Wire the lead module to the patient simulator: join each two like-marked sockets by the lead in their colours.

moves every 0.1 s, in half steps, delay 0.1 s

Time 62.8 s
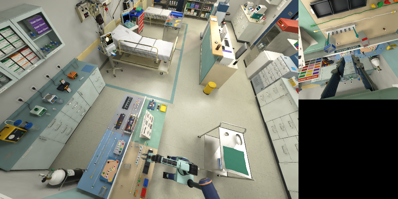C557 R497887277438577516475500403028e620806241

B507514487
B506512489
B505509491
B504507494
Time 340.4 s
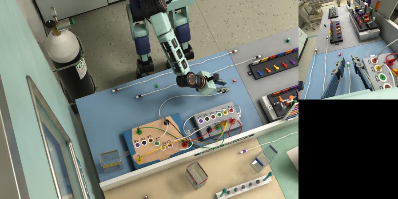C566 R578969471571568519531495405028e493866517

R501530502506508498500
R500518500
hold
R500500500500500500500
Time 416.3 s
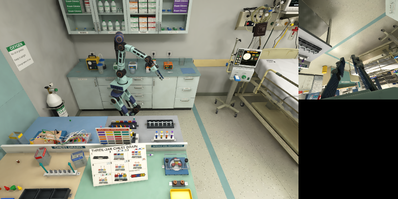C536 R541711655560577477536500593028e421630701

B558510505
B560511505
B563511505
B566511505
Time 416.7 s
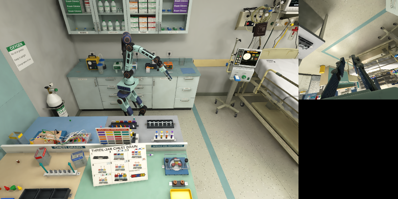C536 R571712651560577478534500594028e454630695

B569511505
B570512505
B570512506
B572513506
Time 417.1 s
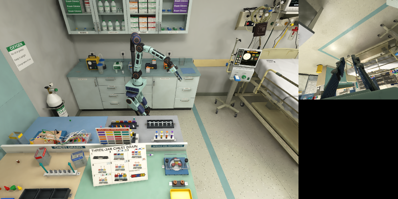C536 R598712648561577479533500594028e476630691

B573513506
B573513505
B573512505
B573512506
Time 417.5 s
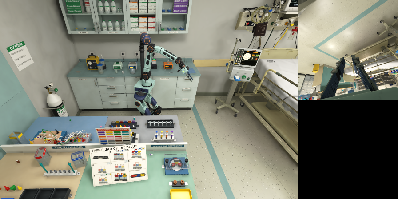C536 R631712646561577480531500595028e509630686

B572512506
B572513506
B570512505
B569512505
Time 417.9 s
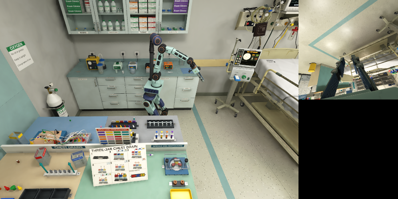C536 R668712643561577481529500596028e549630681

B568512505
B566511505
B564511505
B561511505
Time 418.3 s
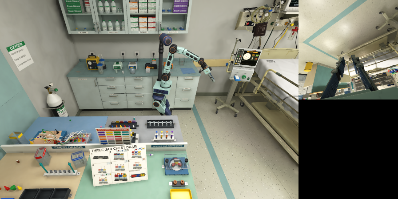C536 R699712641562577482528500596028e579630677

B559510505
B556509504
B553509504
B550509504
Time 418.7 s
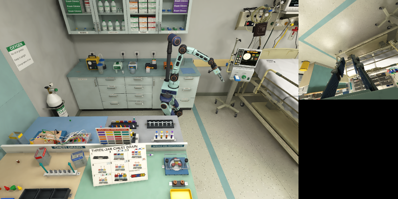C536 R722712640562577483527500596028e598630675

B546508504
B543507503
B539506503
B535506503
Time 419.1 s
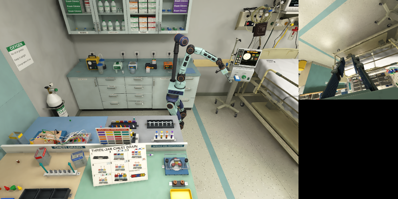C536 R746712640562577484526500597028e624630673

B530505502
B526505502
B522504502
B517503501
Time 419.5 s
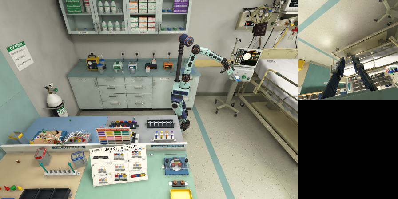C536 R759712640562577484525500597028e636630672

B513502501
B508501501
hold
hold
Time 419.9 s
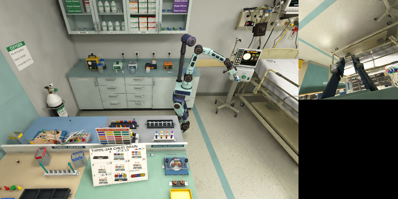C536 R764712640562577484525500597028e639630672

hold
hold
hold
hold
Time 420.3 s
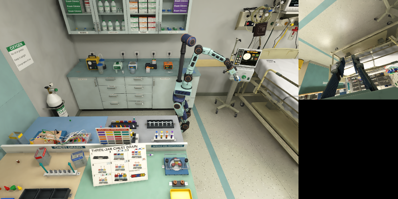C536 R764712640562577484525500597028e639630672

B502501497
B505502493
B509503489
B512504485
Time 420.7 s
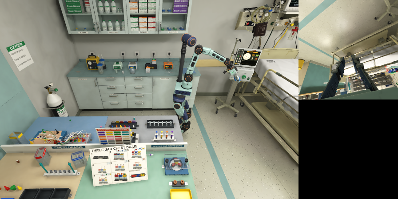C536 R765711638562577483526500597028e640630671

B515505481
B517507477
B520508473
B523508469
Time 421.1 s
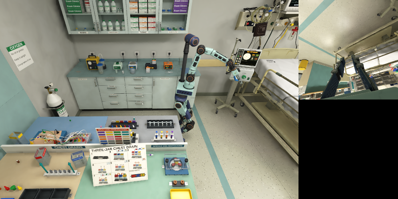C536 R769711629561577480532500595028e646630671

B526509466
B529510463
B532511458
B535512454
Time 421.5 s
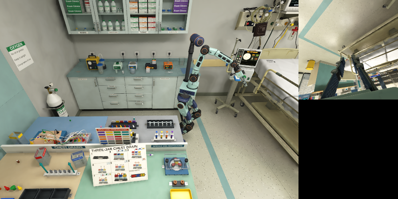C536 R777711612558577472543500590028e661630668

B537513452
B540513449
B543514445
B545515441
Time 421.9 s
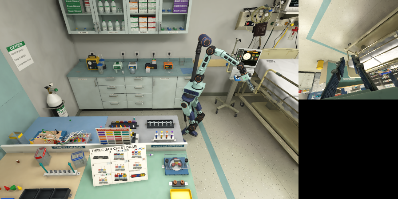C536 R782711592554577465555500583028e673630664

B547515439
B549515436
B551516434
B554517430
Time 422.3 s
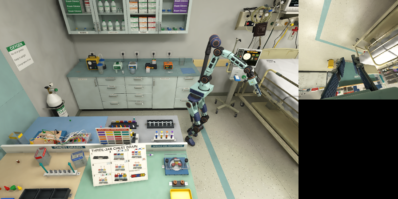C536 R785711558545577454572500570028e696630651

B555518429
B557518426
B558518425
B560518423
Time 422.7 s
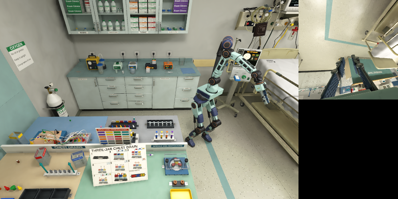C536 R781712528535577446584500554028e710630639

B562519420
B563519419
B563519419
B564519417
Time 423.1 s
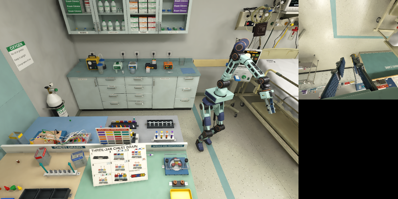C536 R769712492521577439595500532028e726630617

B565519416
B565520416
B566520415
B567520413
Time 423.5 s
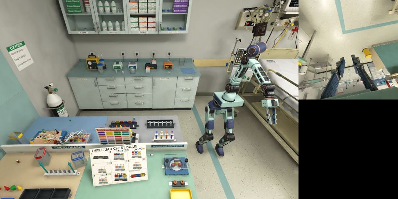C536 R743711456502577436600500504028e739630584

B568520412
B567520414
B568520413
B568520413
